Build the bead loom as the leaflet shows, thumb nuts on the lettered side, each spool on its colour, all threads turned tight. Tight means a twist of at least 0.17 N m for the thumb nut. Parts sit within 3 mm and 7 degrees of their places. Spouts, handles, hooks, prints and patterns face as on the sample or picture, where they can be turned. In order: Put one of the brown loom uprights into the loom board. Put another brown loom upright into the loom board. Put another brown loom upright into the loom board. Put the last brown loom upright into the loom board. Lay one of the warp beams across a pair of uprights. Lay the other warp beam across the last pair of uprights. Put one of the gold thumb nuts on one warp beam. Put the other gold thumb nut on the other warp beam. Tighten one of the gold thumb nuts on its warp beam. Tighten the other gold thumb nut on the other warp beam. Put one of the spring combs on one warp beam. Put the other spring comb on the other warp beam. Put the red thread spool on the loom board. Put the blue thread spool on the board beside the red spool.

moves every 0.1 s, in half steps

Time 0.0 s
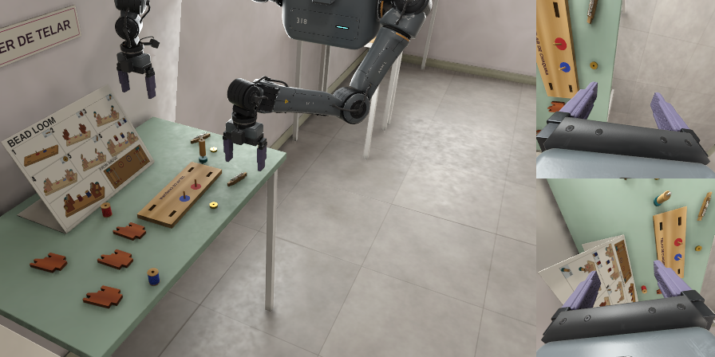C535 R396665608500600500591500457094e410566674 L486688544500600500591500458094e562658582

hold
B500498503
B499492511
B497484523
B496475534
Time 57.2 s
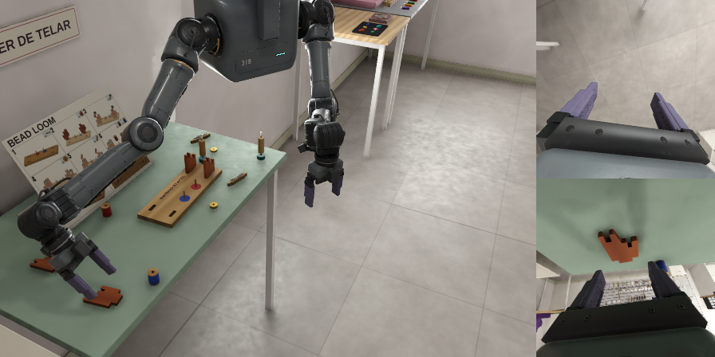C535 R404723456560579485525500597076e416665539 L543718543500600500581500559094e547688629

R502498501
hold
hold
hold
R500520500
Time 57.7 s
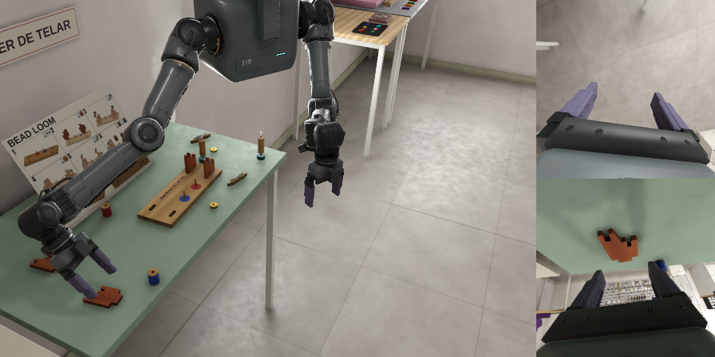C535 R404723456560579485525500597076e416665539 L543718543500600500581500559094e547688629

R500540500497498501500
R500546500
R500540500
R498524499
hold
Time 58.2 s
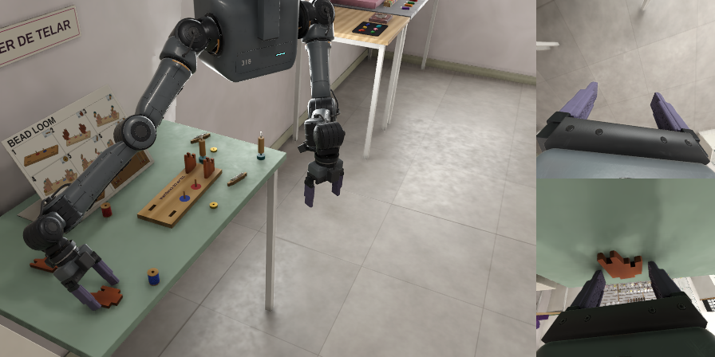C535 R404733456560579484524501597076e410664540 L543718543500600500581500559094e547688629

hold
R500500500500500500460
R500500500500500500460
R500500500500500500460
hold
R500500500500500500460
R500500500500500500460
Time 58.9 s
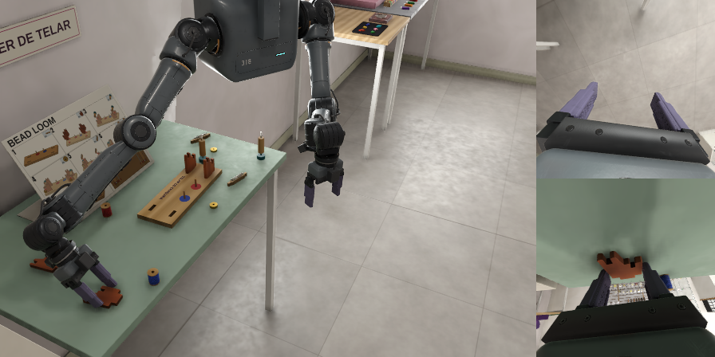C535 R404733456560579484524501597056e410664540 L543718543500600500581500559094e547688629

R500500500500500500490
R500500500500500500490
R500500500500500500490
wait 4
R500480500
R500458500503504499500
R498448493506516496500
R494446485511528491500
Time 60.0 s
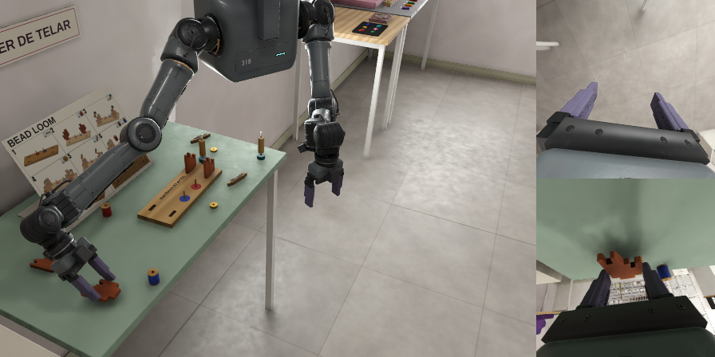C535 R404725456560578483530499595056e415666539 L543718543500600500581500559094e547688629

R491458482515538488500
R488472479515542488500
R491482478517544487500
R489482477517544487500
R489482477517544487500
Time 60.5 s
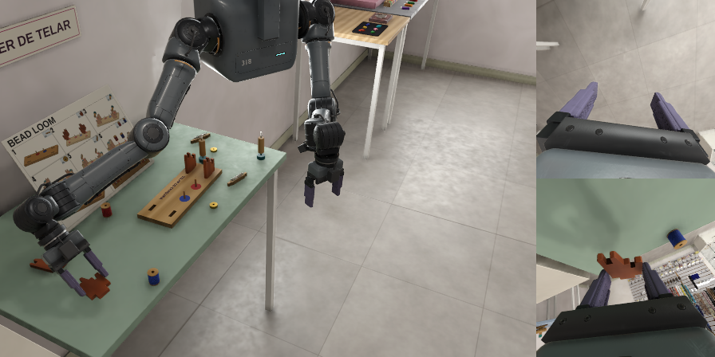C535 R401717450559575471563480575056e420665537 L543718543500600500581500559094e547688629

R491484478517544487500
R494484481517544487500
R494484481520544486500
R498488482520542484500
R499490485520540484500
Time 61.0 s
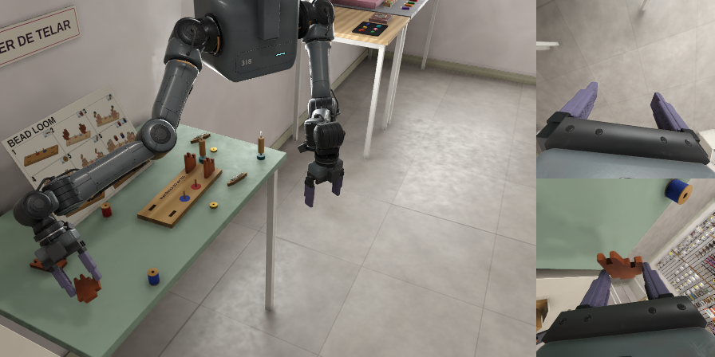C535 R399713445555574461582461542056e425665536 L543718543500600500581500559094e547688629

R505492487521540482500
R508492488523540483500
R510494489524538481500
R511496491524536479500
R515498493525534477500
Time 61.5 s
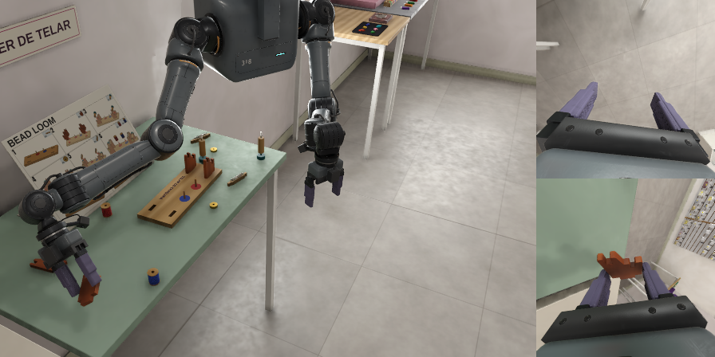C535 R401711442553573457580440495056e430665535 L543718543500600500581500559094e547688629

R519500494525534477500
R521502495526534475500
R522500497527534476500
R521498501527532476500
R523498502527532476500
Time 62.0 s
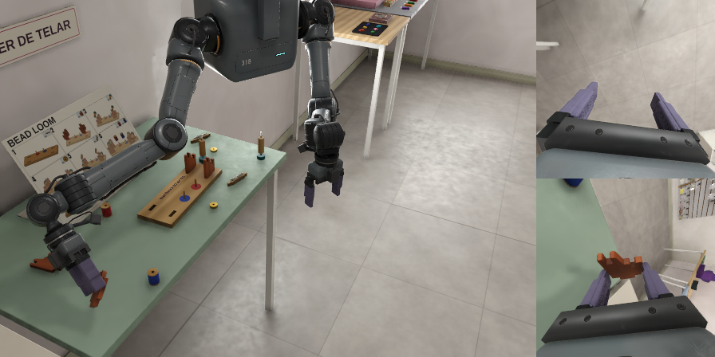C535 R407711441555572458556430455056e433664534 L543718543500600500581500559094e547688629

R522496503529530476500
R521494505531530477500
R521494507532530475500
R523494508532528475500
R522492510532528475500
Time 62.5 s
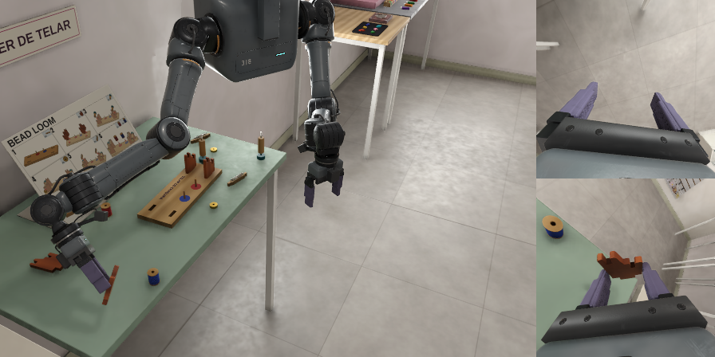C535 R413710442560570462522440423056e435662533 L543718543500600500581500559094e547688629

R522490510532528475500
R522490510534526476500
R521490512534526476500
R521488514534526476500
R521488514534526476500
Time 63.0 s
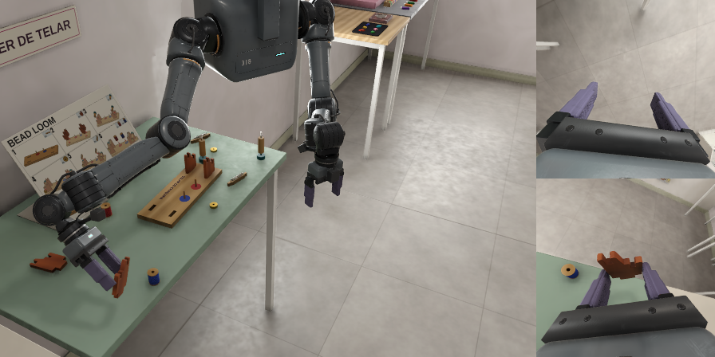C535 R419707445567567467488467407056e435661532 L543718543500600500581500559094e547688629

R521488514534524476500
R521486514533524478500
R517488512527520482500
R512494508520514486500
R505496504511508491500
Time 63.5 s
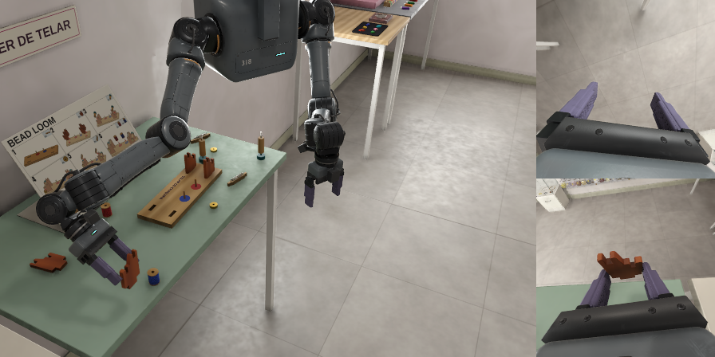C535 R424704449573562471465498406056e435661532 L543718543500600500581500559094e547688629

hold
R500500500
hold
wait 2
B498502500
B493507500
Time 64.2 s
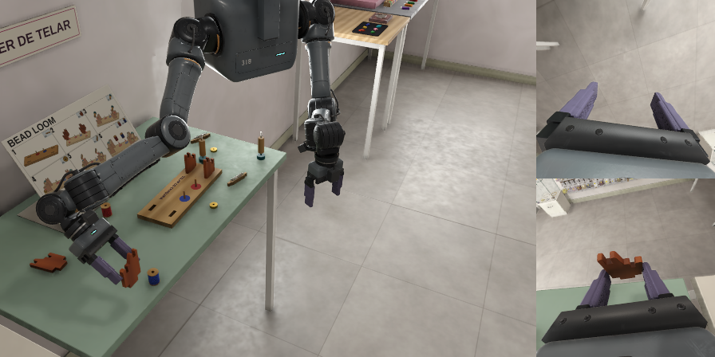C535 R424703449573562471464500407056e435660532 L543717544500600500581500559094e547688629

B485513500
B477520500
B469526500
B463532500
R501502504 B459536500
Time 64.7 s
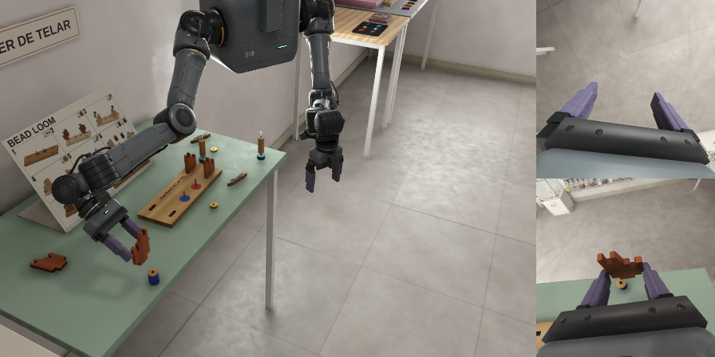C535 R426704470573562471464500407056e436660551 L545718565500600500581500559094e548688647

B455539500
B452541500
B450543500
B450543500
B452542499
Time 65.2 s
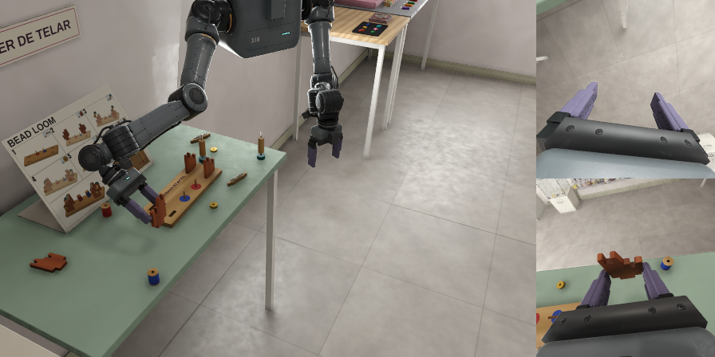C535 R429704506573562471464500407056e439661586 L548718601500600500581500559094e551688682

B455539499
B458536500
B463532500
B469527500
B475521500
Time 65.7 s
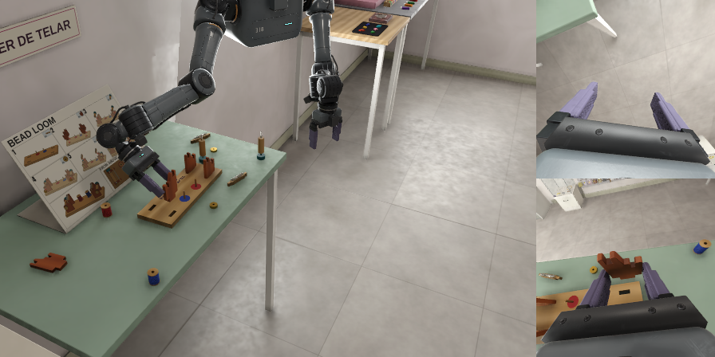C535 R431704534573562471463500407056e442661615 L551718629500600500581500559094e554688711

B483515500
B491508500
hold
hold
hold
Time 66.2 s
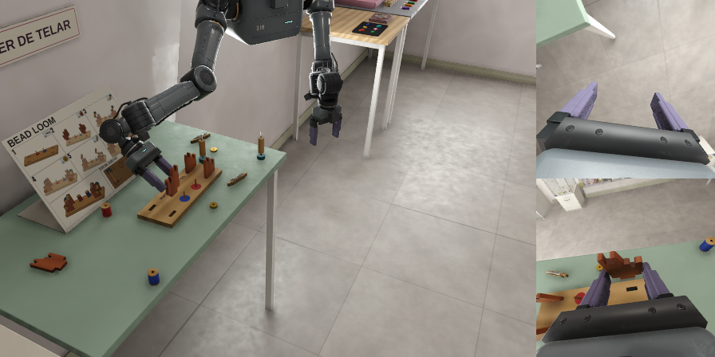C535 R431704538573562471463500407056e442661621 L551718632500600500581500559094e554688718

hold
hold
hold
hold
R500516500
R500534500
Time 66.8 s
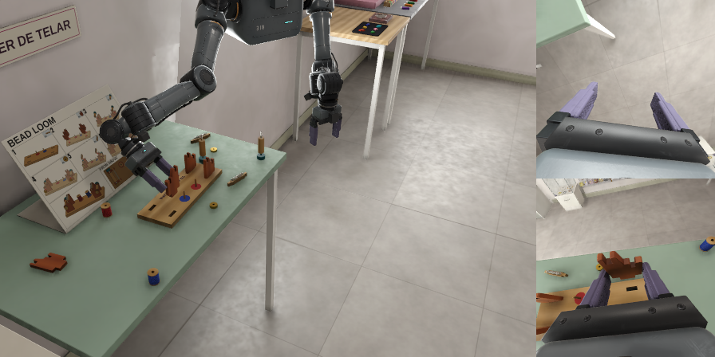C535 R431705538573562471463500407056e442661621 L551718633500600500581500559094e554688718

R500548500
R501556498
R501552498
R498538499
R500520500
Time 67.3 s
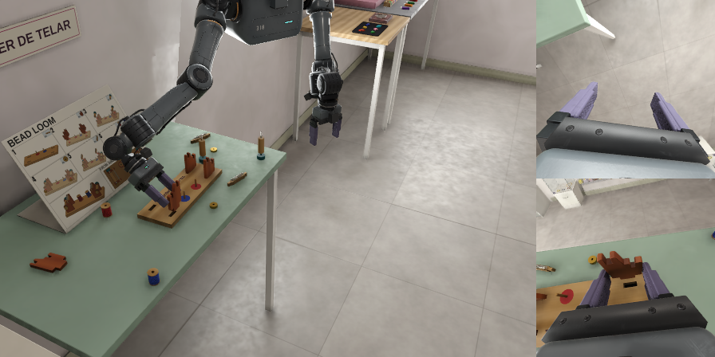C535 R431718538573562471464500407056e439660621 L551718633500600500581500559094e554688718

R500506500
hold
hold
hold
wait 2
R493506502
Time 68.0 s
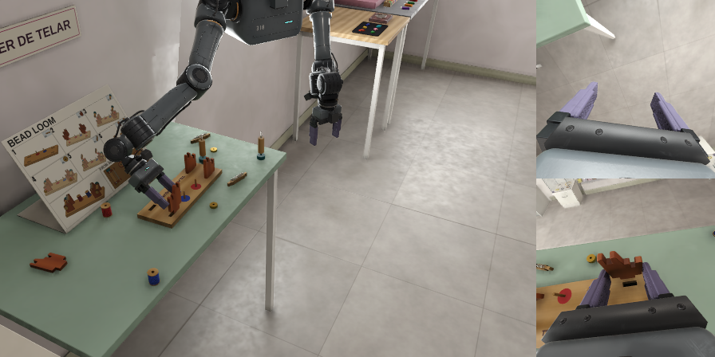C535 R431719538573562471463500407056e439660621 L551718633500600500581500559094e554688718

R489512502
R486512504502500501500
R488512504
R492510504
R497508501
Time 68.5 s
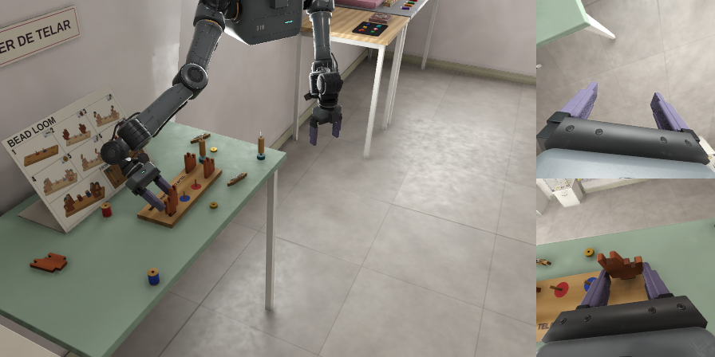C535 R428722539573562472464500407056e435660622 L551718633500600500581500559094e554688718

R498506499
R499504497
R500504500
R501506503
R501508504
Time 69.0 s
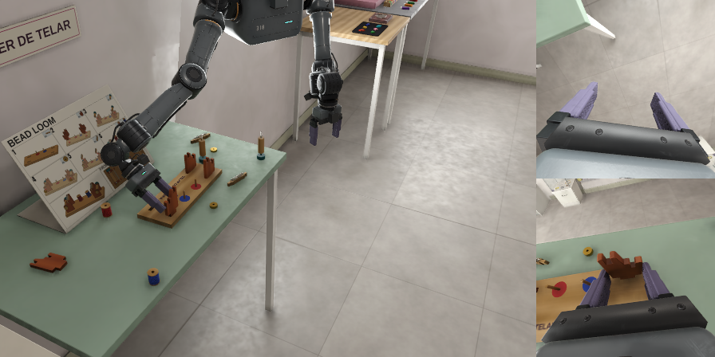C535 R428723539573562471463500407056e435660622 L551718632500600500581500559094e554688718

R501508504
R501510503
R501510503
hold
hold
R502514505503500503500
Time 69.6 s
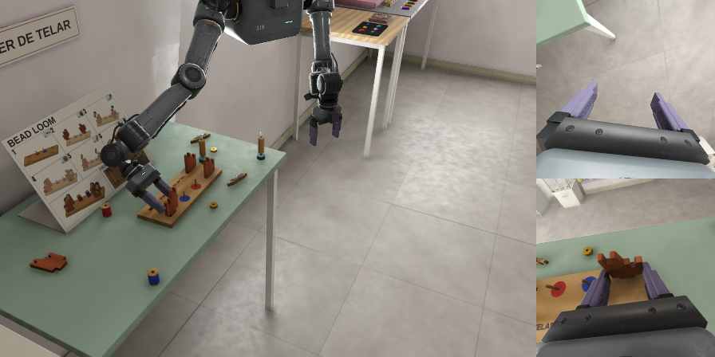C535 R428724539574561471464500407056e434660622 L551718632500600500581500559094e554688718

R502518505
R502520505
R504522508502500505500
R504524508
R506526508
